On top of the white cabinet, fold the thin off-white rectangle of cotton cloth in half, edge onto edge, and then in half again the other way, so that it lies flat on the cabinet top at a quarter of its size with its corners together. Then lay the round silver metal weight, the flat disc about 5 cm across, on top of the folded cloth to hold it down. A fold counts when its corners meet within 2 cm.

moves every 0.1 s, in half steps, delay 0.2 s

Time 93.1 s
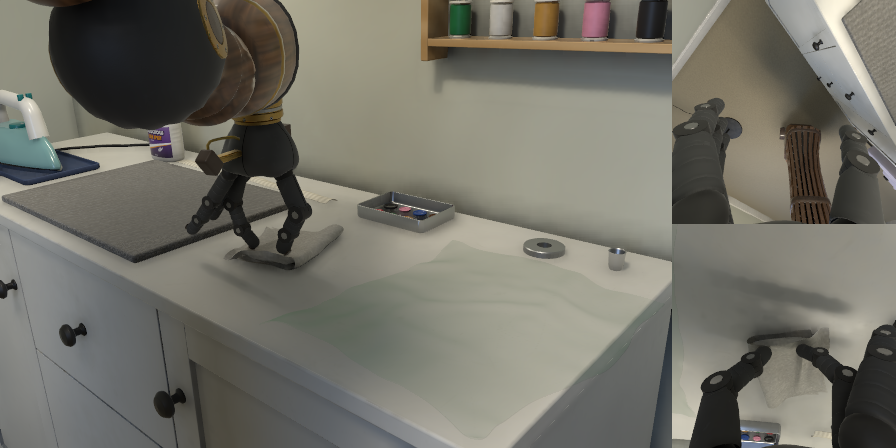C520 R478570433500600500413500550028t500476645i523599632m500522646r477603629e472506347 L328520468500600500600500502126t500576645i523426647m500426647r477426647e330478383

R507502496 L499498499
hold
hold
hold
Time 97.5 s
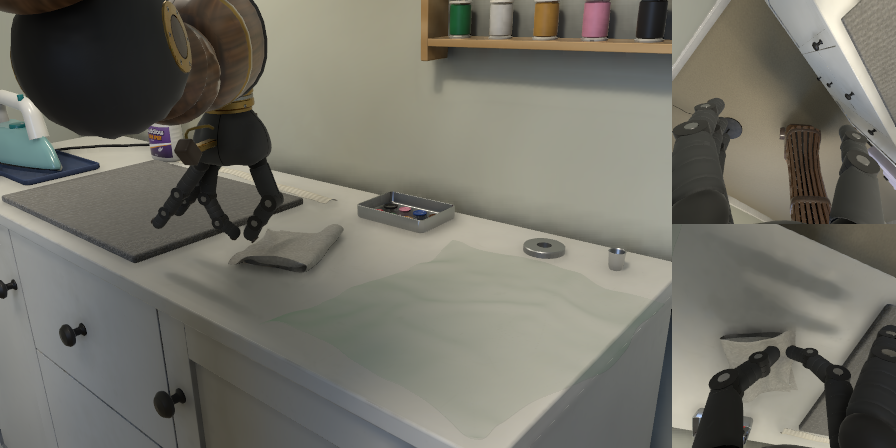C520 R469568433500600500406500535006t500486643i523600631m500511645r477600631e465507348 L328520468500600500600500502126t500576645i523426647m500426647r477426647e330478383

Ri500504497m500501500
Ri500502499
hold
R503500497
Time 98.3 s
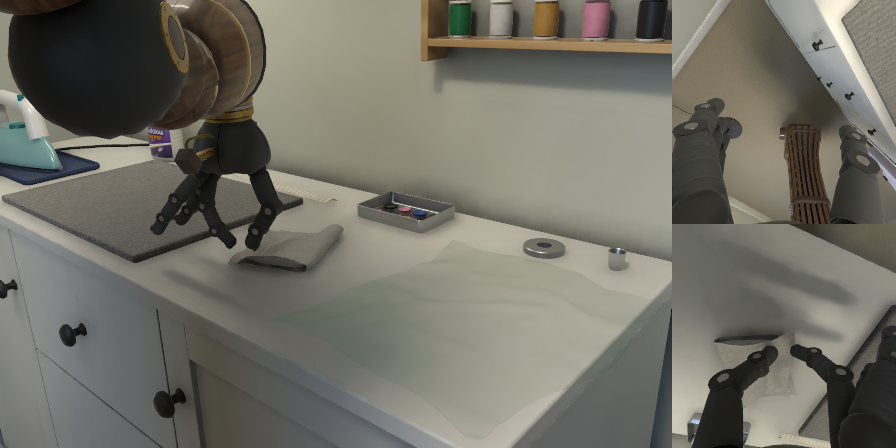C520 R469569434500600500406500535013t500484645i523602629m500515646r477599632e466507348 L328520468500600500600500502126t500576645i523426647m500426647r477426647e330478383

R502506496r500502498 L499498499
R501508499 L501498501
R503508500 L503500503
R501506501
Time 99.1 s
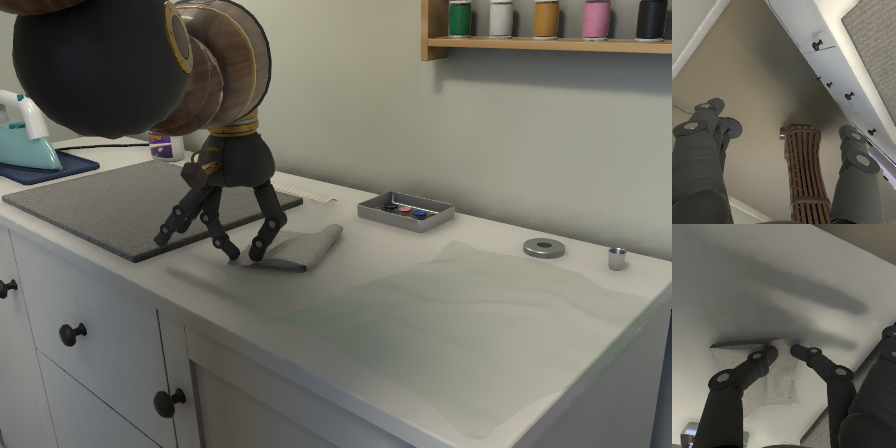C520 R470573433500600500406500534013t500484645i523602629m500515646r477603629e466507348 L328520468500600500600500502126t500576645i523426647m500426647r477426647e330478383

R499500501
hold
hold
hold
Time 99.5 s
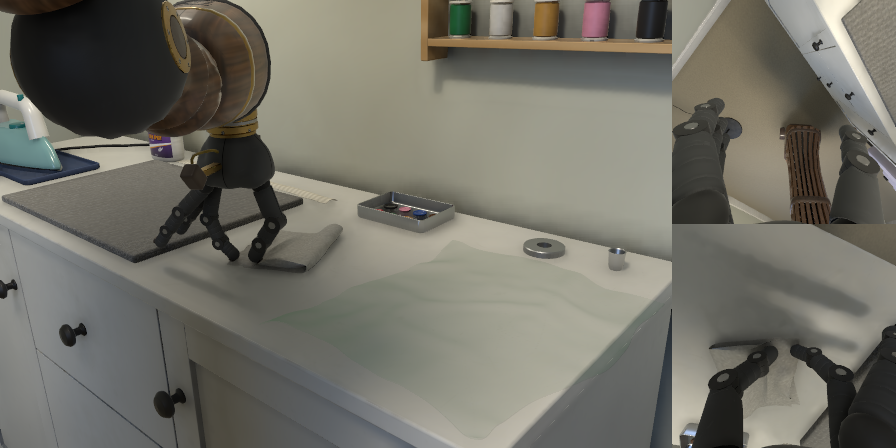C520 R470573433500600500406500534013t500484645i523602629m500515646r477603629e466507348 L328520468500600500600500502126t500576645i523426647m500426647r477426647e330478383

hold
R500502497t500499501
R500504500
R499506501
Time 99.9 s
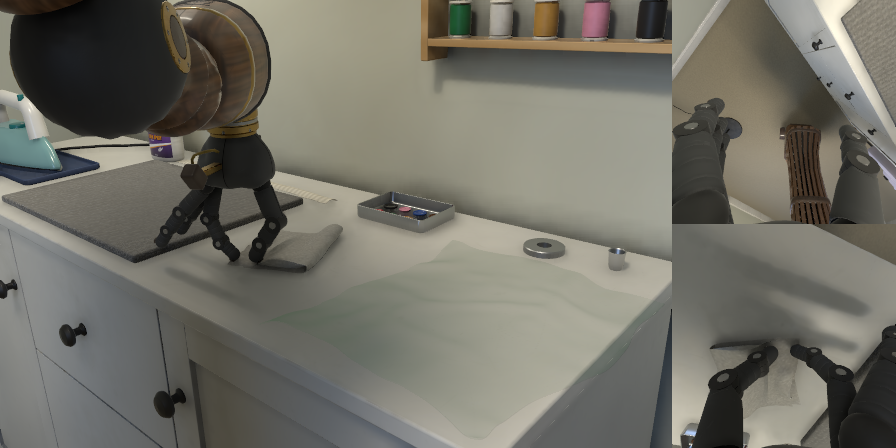C520 R470573433500600500406500534013t500484645i523602629m500515646r477603629e466507348 L329520468500600500600500502126t500576645i523426647m500426647r477426647e330478383

R499508501
hold
hold
hold
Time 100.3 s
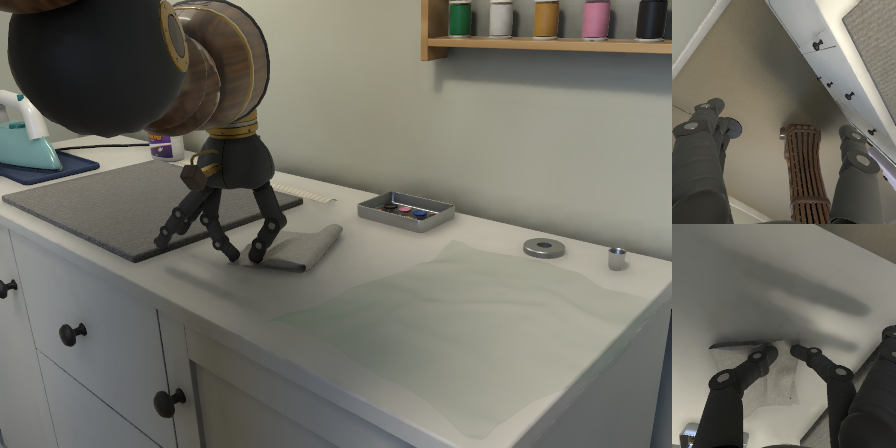C520 R470573434500600500406500534013t500484645i523602629m500515646r477603629e465507348 L328520467500600500600500502126t500576645i523426647m500426647r477426647e330478383

Rt500504500m500496500
hold
Rt500504500m500496500
R500506494t500504500m500495500 L503498500
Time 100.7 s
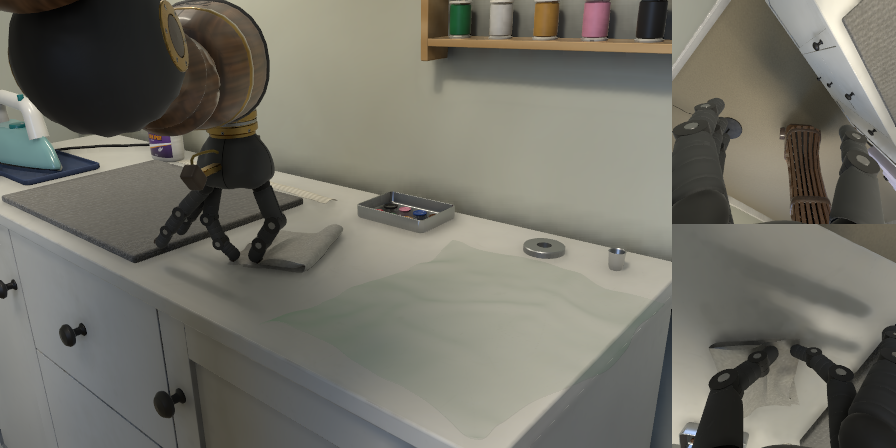C520 R470573434500600500406500534012t500485645i523602629m500515646r477603629e465507349 L328520468500600500600500502126t500576645i523426647m500426647r477426647e330478383

Rt500503501
R503506497t500503501m500495500 L506500503
Rt500503501m500495500
Rt500504501m500494500
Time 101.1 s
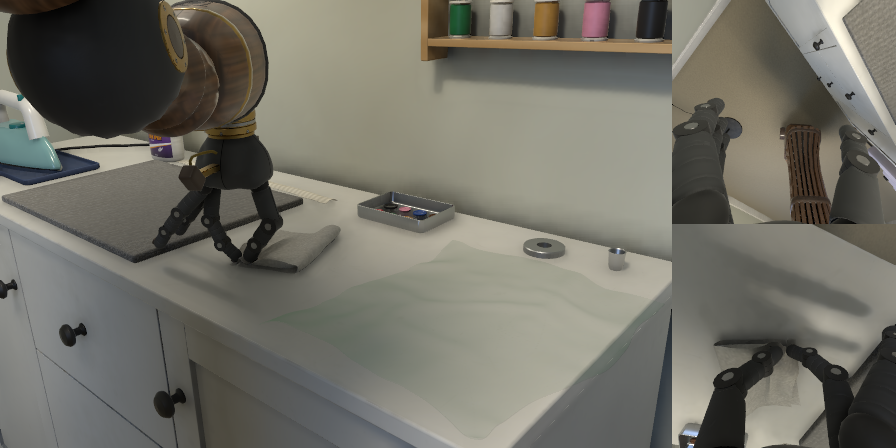C520 R470573434500600500406500534002t500490644i523602629m500510647r477603629e465507348 L328520467500600500600500502126t500576645i523426647m500426647r477426647e330478383

Rt500504500m500496499
Rt500501500m500497499
Rt500504498i500499501m500491496r500498501
R499508499t500507497i500495505m500486494r500494505 L497500500
Ri500494505r500494505
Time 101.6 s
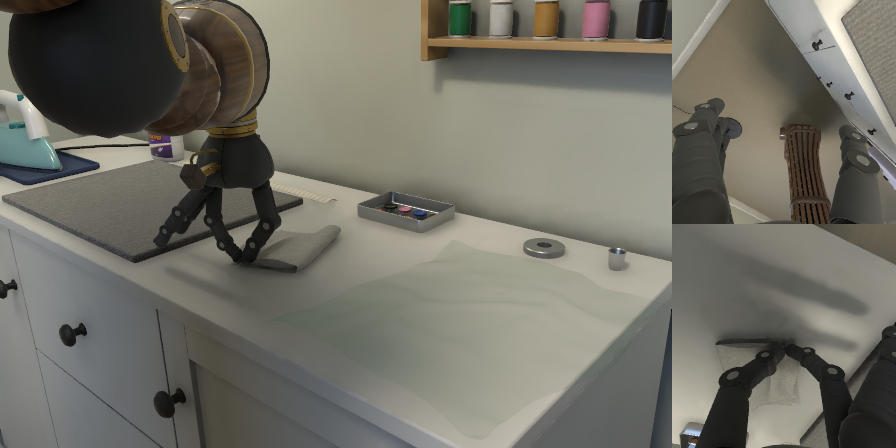C520 R470573434500600500406500534000t500492645i523602629m500509648r477603629e466507348 L328520468500600500600500502126t500576645i523426647m500426647r477426647e330478383

R500506497i500494505r500494505 L500500500
Ri500494505r500494505
Ri500494505r500493505
Ri500493505r500493504
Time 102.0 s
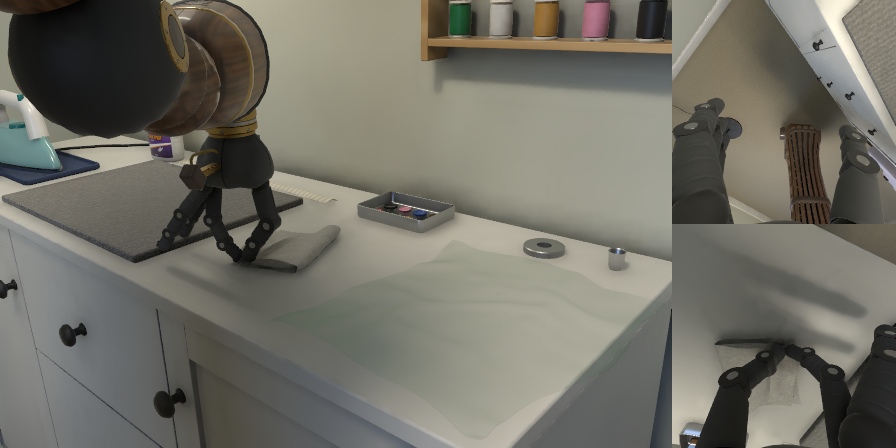C520 R470573434500600500406500534000t500492645i523597634m500509647r477596634e466507348 L328520468500600500600500502126t500576645i523426647m500426647r477426647e330478383

R500500500r500493504
R500498497r500493504
R501498499i500496502r500493504
R500498500i500495503r500494503
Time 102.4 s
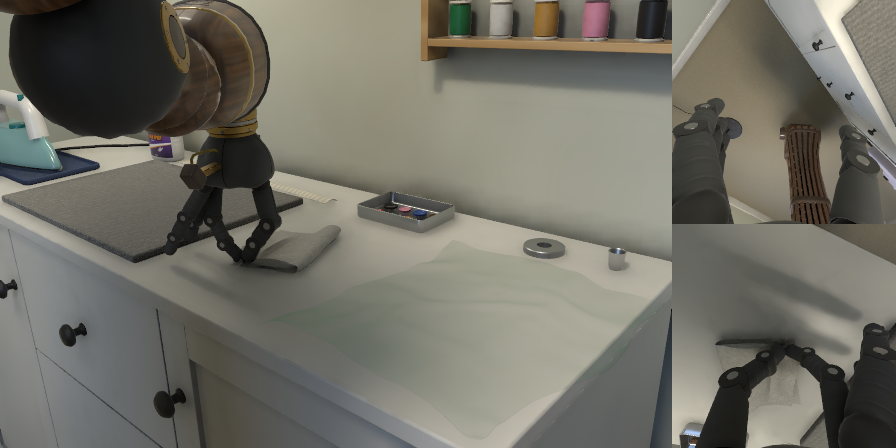C520 R470573433500600500406500534000t500492645i523589640m500508647r477588639e466507348 L328520468500600500600500502126t500576645i523426647m500426647r477426647e330478383

Ri500495503r500494503 L499500501
R499500501i500495503r500495503
hold
R500500500i500498501
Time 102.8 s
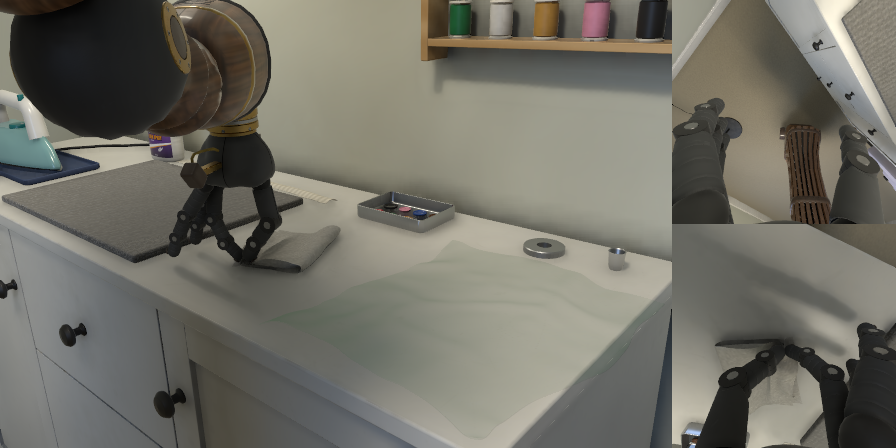C520 R470573433500600500406500534000t500492645i523585642m500508647r477582643e466507348 L328520468500600500600500502126t500576645i523426647m500426647r477426647e330478383

hold
R501498499t500506497i500502499m500489495r500502499
R503498497t500500498i500510494m500496497r500511494
R504498496t500494500i500513492m500504499r500518489
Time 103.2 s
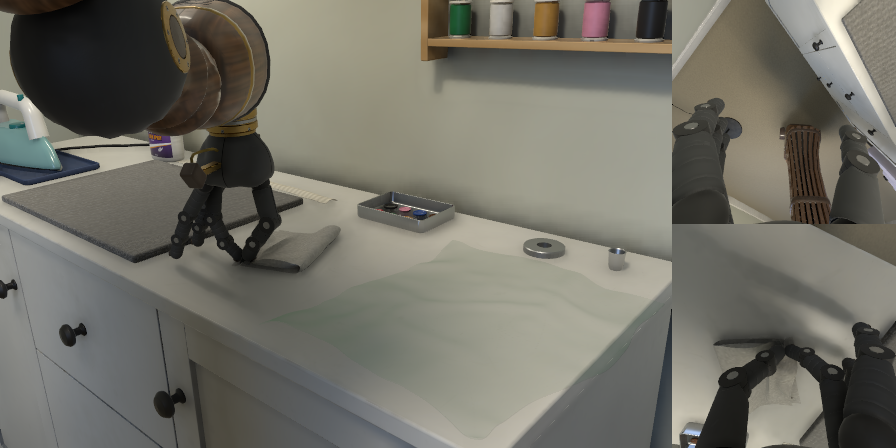C520 R470573433500600500406500534000t500492645i523582644m500508647r477578645e466507348 L328520468500600500600500502126t500576645i523426647m500426647r477426647e330478383

R504498499t500492500i500517487m500507499
R503494497t500491500m500508500r500513491 L501498499
R503492497t500495500i500508493r500510492
R504492499m500502500
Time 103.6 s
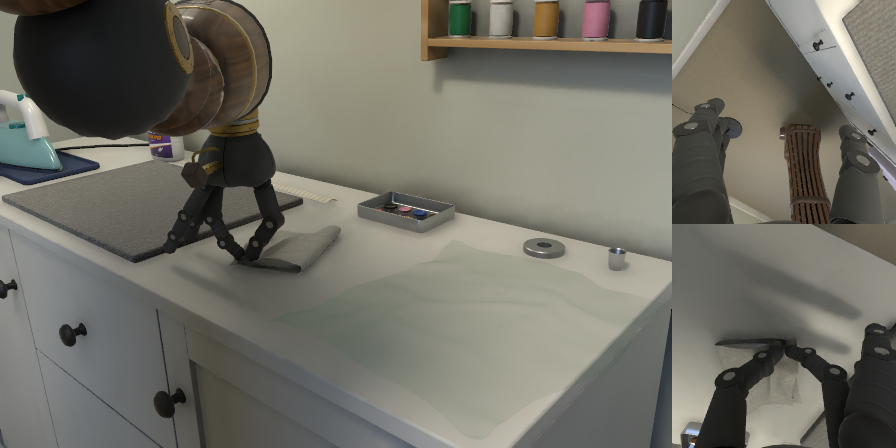C520 R470573433500600500406500534007t500487645i523596635m500512646r477594636e466507348 L328520468500600500600500502126t500576645i523426647m500426647r477426647e330478383

R504488499 L500500500
R501482499
R501478499i500504496
R500476500
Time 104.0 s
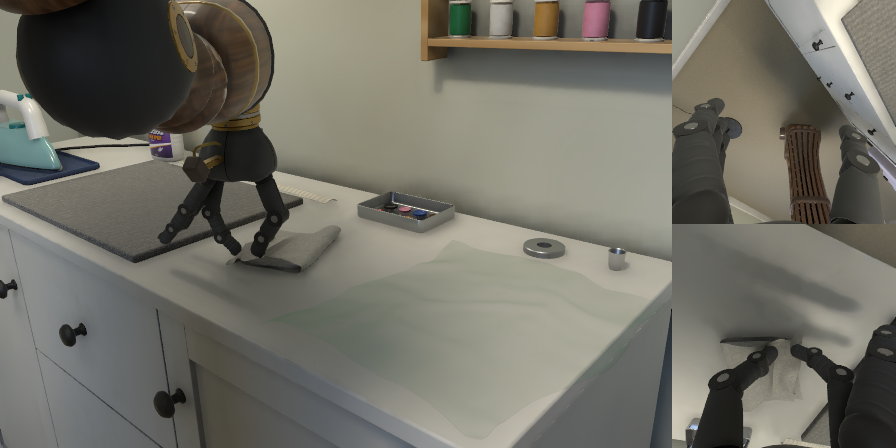C520 R471570433500600500406500534014t500484645i523600632m500515646r477602629e467507347 L328520468500600500600500502126t500576645i523426647m500426647r477426647e330478383

R500478500
R500482500i500503498 L500500500
R499492501 L500500500
Ri500503497
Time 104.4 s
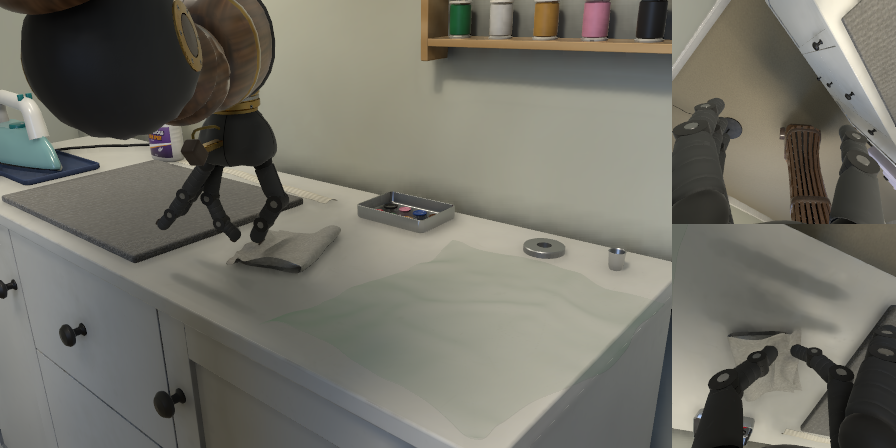C520 R471565433500600500406500534014t500484645i523600632m500515646r477602629e468507347 L328520468500600500600500502126t500576645i523426647m500426647r477426647e330478383

hold
Ri500501499
R502498496
L500496497
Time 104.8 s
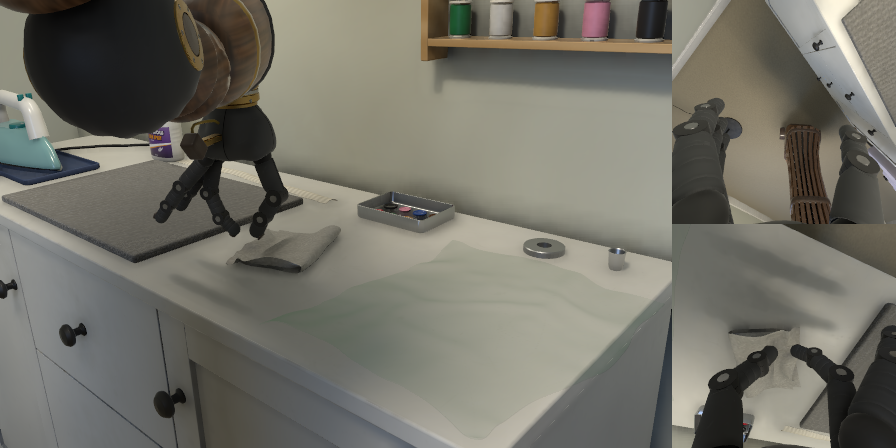C520 R471565433500600500406500534014t500484645i523602629m500515646r477602629e468507347 L328521468500600500600500502126t500576645i523426647m500426647r477426647e330478383

L497498500
R498500504500502500500
R501500507500512500500
R505498514500522500500
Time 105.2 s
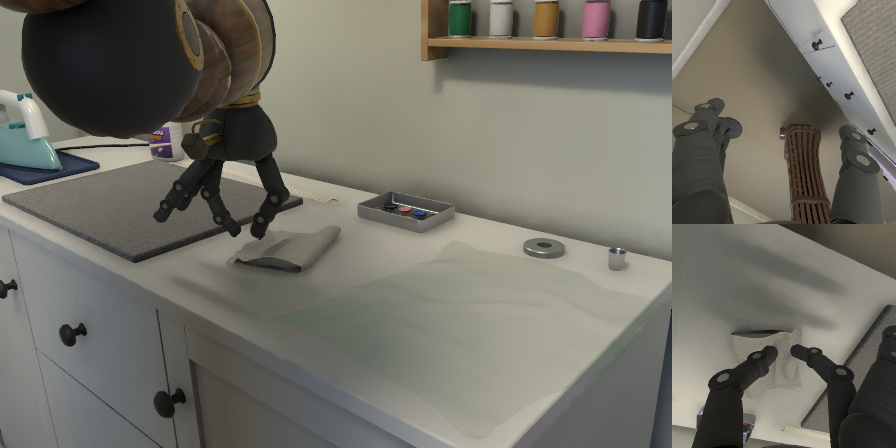C520 R471565433500600500406500534014t500484645i523603629m500515646r477602629e468507347 L328520468500600500600500502126t500576645i523426647m500426647r477426647e330478383

R509498521500532500500
R512500524500540500500
R512500527500544500500
R513498529500544500500
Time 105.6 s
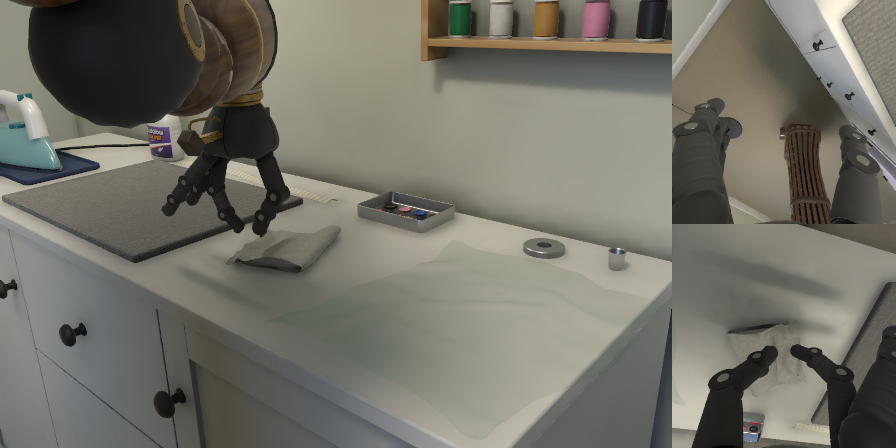C520 R472565437500600500414500552014t500484645i523603629m500515646r477602629e468504352 L328520468500600500600500502126t500576645i523426647m500426647r477426647e330478383

R512498527500544500500 L500500500
R511498526500542500500
R509502521501534499500
R509508516501524499500 L501498499
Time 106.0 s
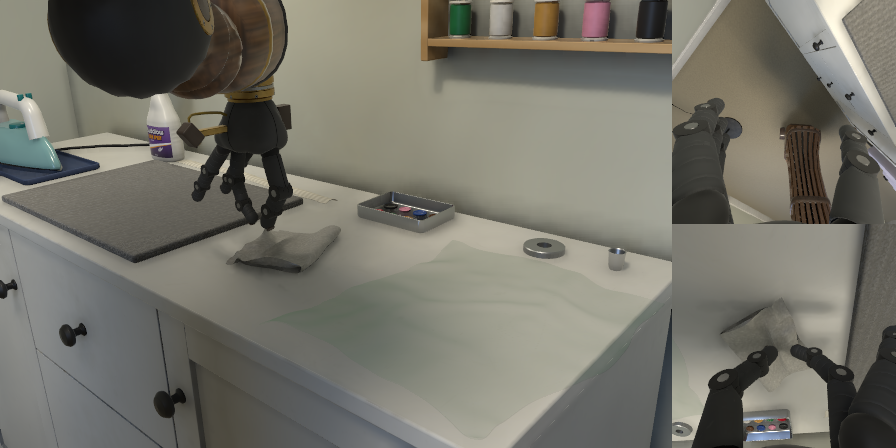C520 R475565443499600500436500577014t500484645i523603629m500515646r477602629e468501359 L328520468500600500600500502126t500576645i523426647m500426647r477426647e330478383

R507516513500512500500 L500500500
R505520509500504500500
R501520507
R501518504
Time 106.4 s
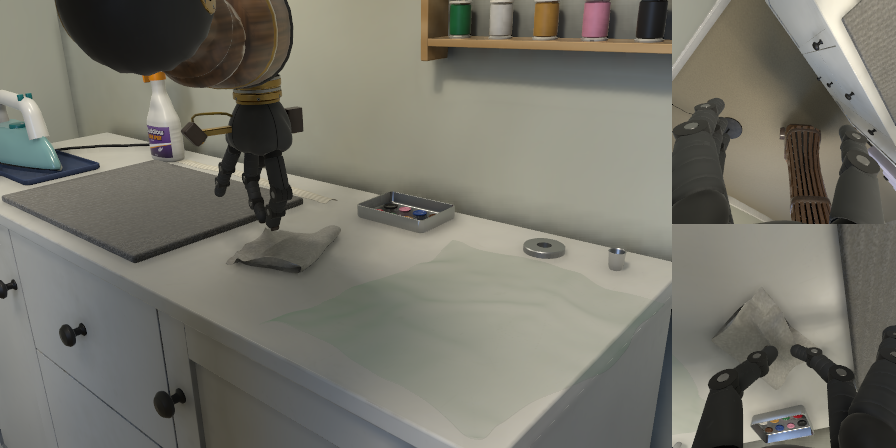C520 R477567447500600500449500586014t500484645i523603629m500515646r477602629e468499362 L328520468500600500600500502126t500576645i523426647m500426647r477426647e330478383

R501516504
R500514506
R500512506
R501512501
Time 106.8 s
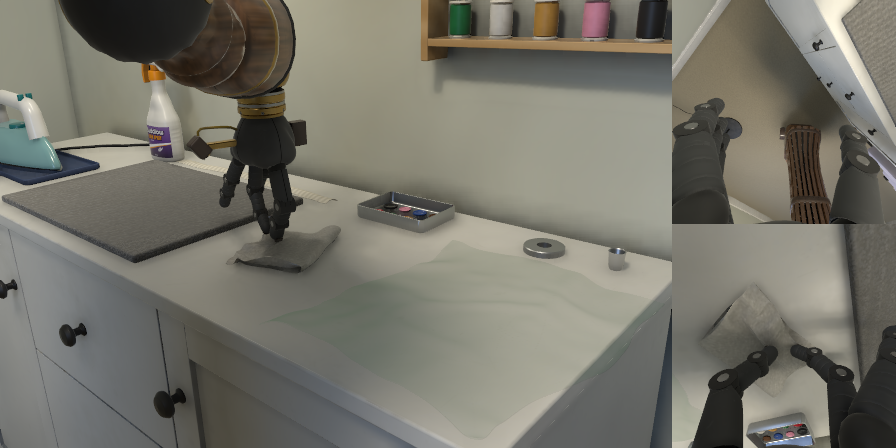C520 R477572448500600500449500586014t500484645i523603629m500515646r477602629e467497365 L328520468500600500600500502126t500576645i523426647m500426647r477426647e330478383

hold
hold
hold
Rm500500501
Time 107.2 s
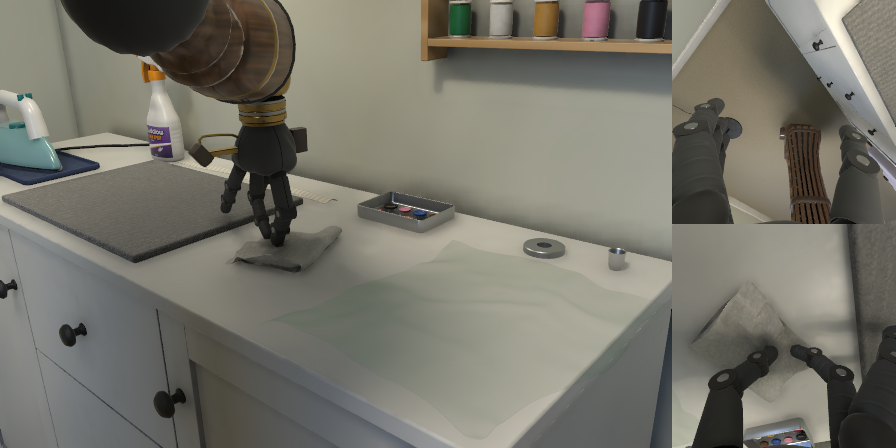C520 R477573449500600500449500586013t500484645i523603629m500515646r477602629e467496366 L328520468500600500600500502126t500576645i523426647m500426647r477426647e330478383

Rt500499501
R500502497
R502500496 L501496499
R501490499
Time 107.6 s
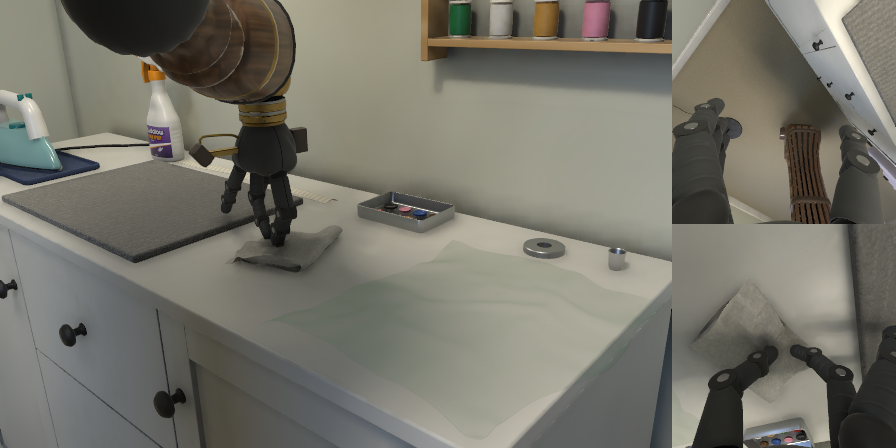C520 R478573449500600500449500586013t500484645i523603629m500515647r477602629e467496365 L328520468500600500600500502126t500576645i523426647m500426647r477426647e330478383

R500476503 L499500501
R501466501
R509462495
R522456488
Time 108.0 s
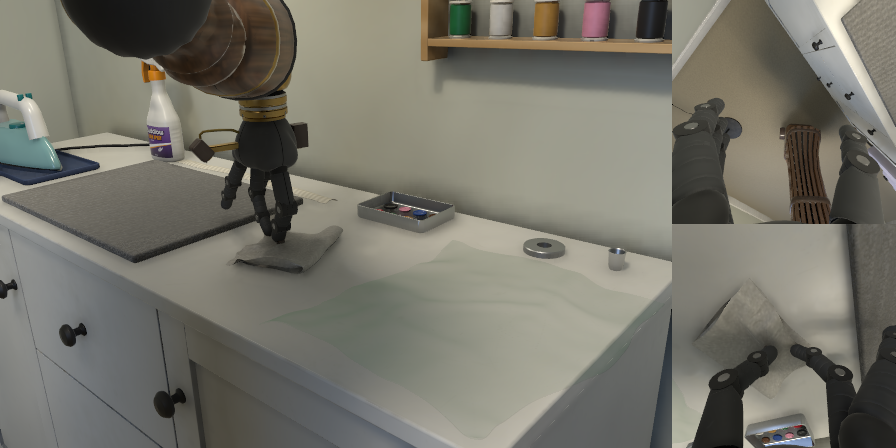C520 R478570449500600500449500586014t500483645i523603629m500515647r477602629e468497364 L328520468500600500600500502126t500576645i523426647m500426647r477426647e330478383

R532452484 L501498499
R533460482
R527470485 L503500500
R516482493
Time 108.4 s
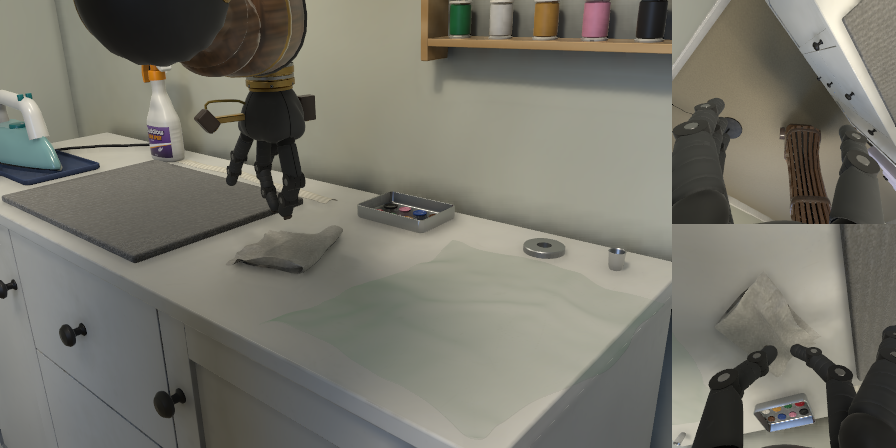C520 R483560446500600500449500586014t500483645i523603629m500515647r477602629e473498360 L328520468500600500600500502126t500576645i523426647m500426647r477426647e330478383

hold
hold
L499498499
R500498497
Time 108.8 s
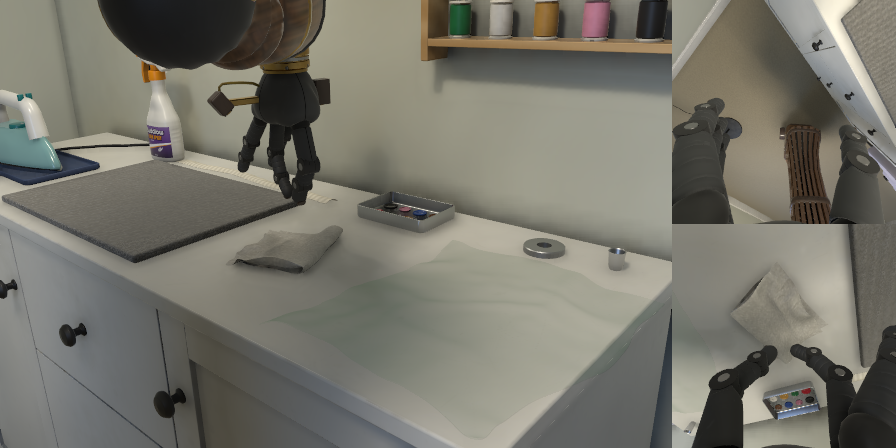C520 R485558445500600500449500586014t500483645i523603629m500515647r477602629e475498360 L328520468500600500600500502126t500576645i523426647m500426647r477426647e330478383

Rt500492502m500508502 L501498499
R501500499t500474506m500527505 L503500500
Rt500456504m500547503
Rt500449498m500550497
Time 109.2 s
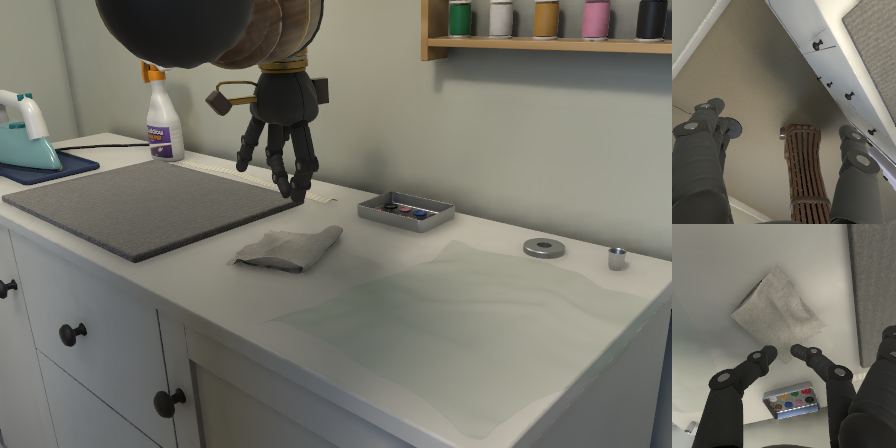C520 R485557445500600500449500586016t500482646i523603629m500516647r477602629e475498360 L328520468500600500600500502126t500576645i523426647m500426647r477426647e330478383

Rm500536494
hold
Rt500488496 L499498499
R499500501
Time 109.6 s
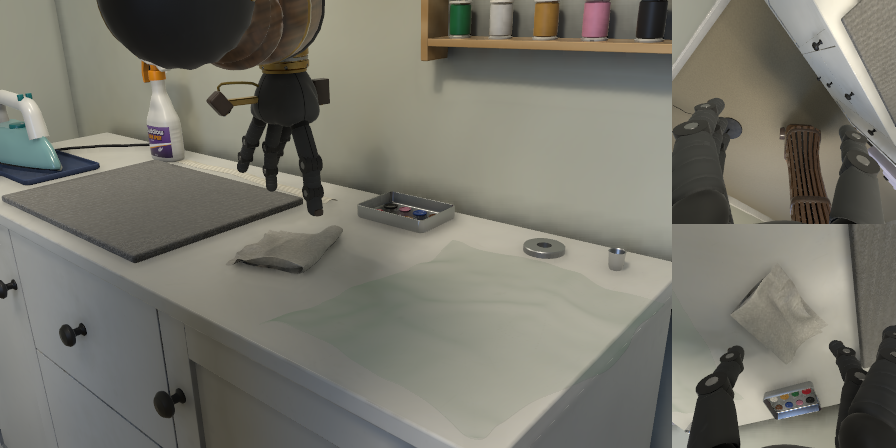C520 R485557445500600500449500586119t500432648i523603629m500570648r477602629e475498359 L328520468500600500600500502126t500576645i523426647m500426647r477426647e330478383

R503500500t500501499m500496500
R521500494501500499500t500510499m500488500
R546502484504500496500m500488500
R568504479506500492500t500510499m500489500 L500496497
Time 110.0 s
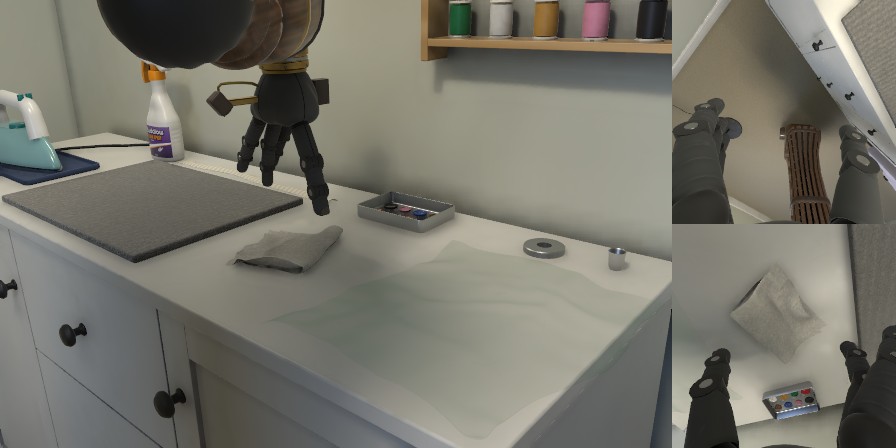C520 R486558445500600500449500586126t500427646i523603629m500571647r477602629e476498359 L328521468500600500600500502126t500576645i523426647m500426647r477426647e330478383

R584506475509500489500t500508499m500489499 L499498499
R590508476509500489500t500507500m500489500 L497500500
R591508477509498489500t500506500m500488500
R591506474509498489500t500506500m500488497
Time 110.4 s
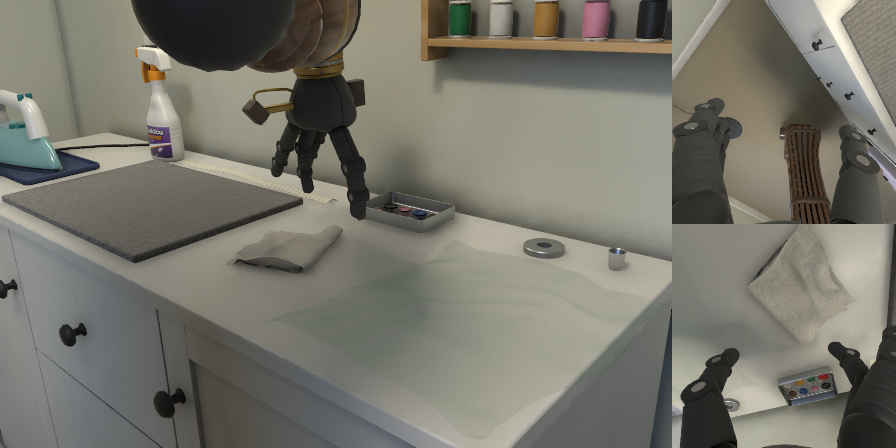C520 R503559440507600505449499586098t500439645i523603629m500556647r477602629e486498351 L328520468500600500600500502126t500576645i523426647m500426647r477426647e330478383

R591506471509500489500t500507499m500488493
R594506471509500489500t500508499m500491492
R594506471507500490500t500509499m500495493
R593506473507500487500t500509497m500497496
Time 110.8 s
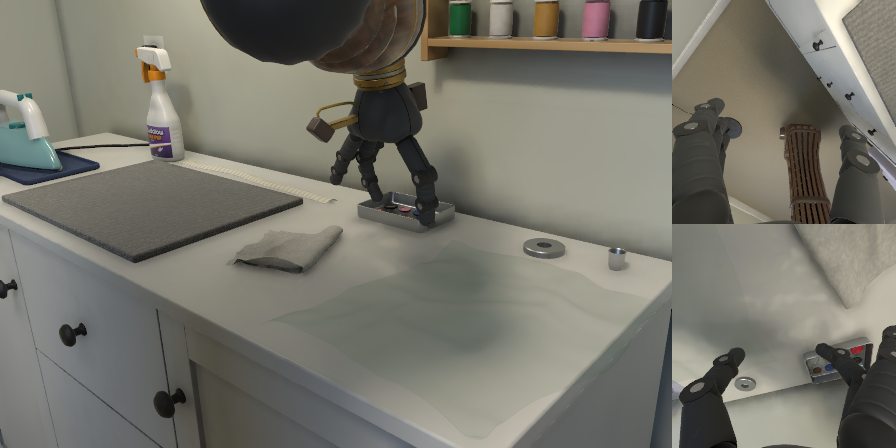C520 R523560435515598512448498586076t500446645i523603629m500540642r477602629e498495343 L328520468500600500600500502126t500576645i523426647m500426647r477426647e330478383

R591506471507500487500t500510494m500499498 L500498500
R588508474509500489500t500510491
R583510480507500490500t500508500i500498502m500491498r500498502
R565512493504500493500t500499501i500500501m500500499r500501500 L503500500
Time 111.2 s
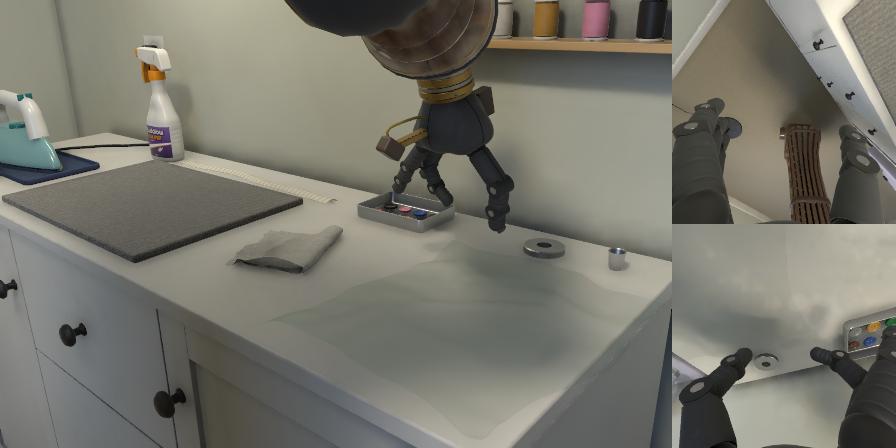C520 R543562429523596517448497585062t500457642i523603629m500536637r477602629e506491337 L328520467500600500600500502126t500576645i523426647m500426647r477426647e330478383

R548514507t500502497m500500499
R533516518501500499500t500506497i500498502m500493498r500497502
R528518523t500500497i500500499m500503501r500499500
R525518526t500499497i500501499m500503501r500502498
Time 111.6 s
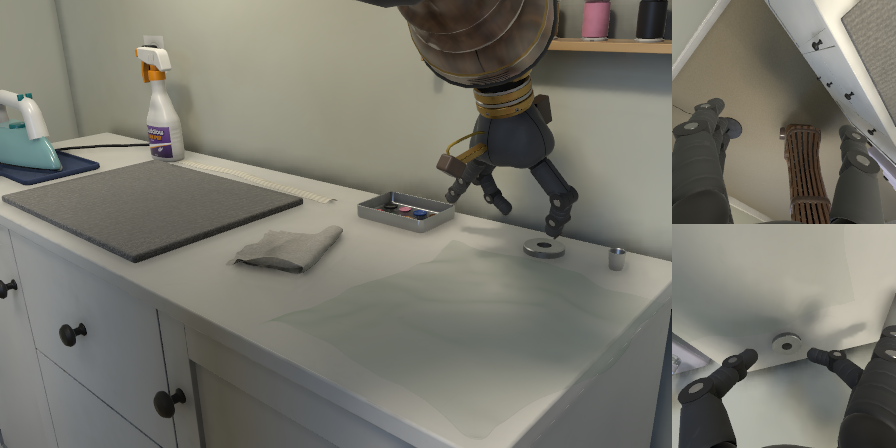C520 R557565428527594520448497585055t500462639i523602630m500534636r477603629e507488342 L328520468500600500600500502126t500576645i523426647m500426647r477426647e330478383

R519516526i500502498r500504496 L497500500
R511510514i500504497
Rr500504496 L500498500
Ri500502498r500504496
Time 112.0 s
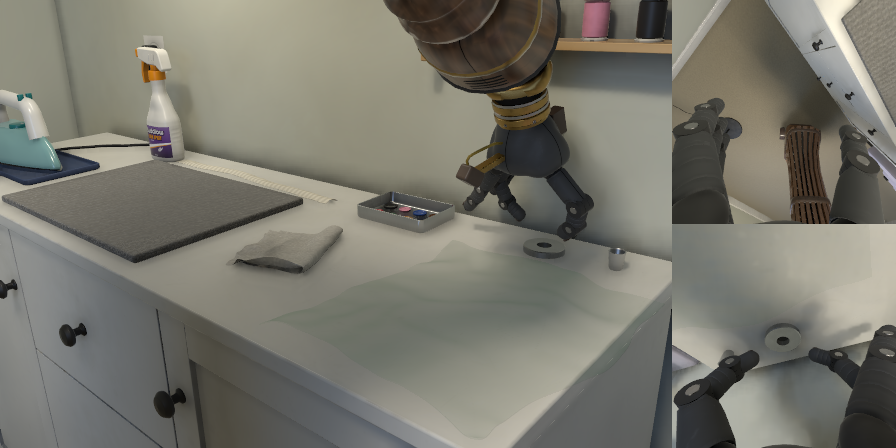C520 R562569434527594520448496585054t500463635i523600631m500536636r477599632e504485354 L328520468500600500600500502126t500576645i523426647m500426647r477426647e330478383

Rr500504496
hold
hold
R497500506
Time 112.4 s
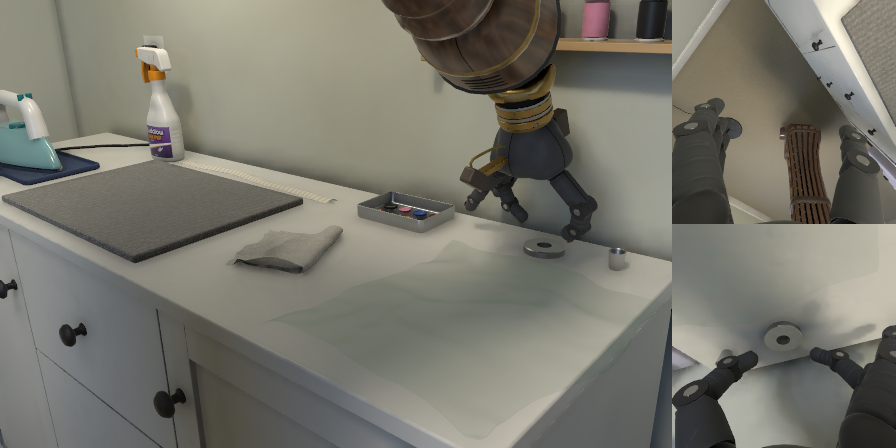C520 R563569433527594520448497585056t500462635i523603629m500536636r477598633e504485353 L329520468500600500600500502126t500576645i523426647m500426647r477426647e330478383

Rr500504496
R499502501
R497508500 L500498494
R497512497501502499500 L502496496
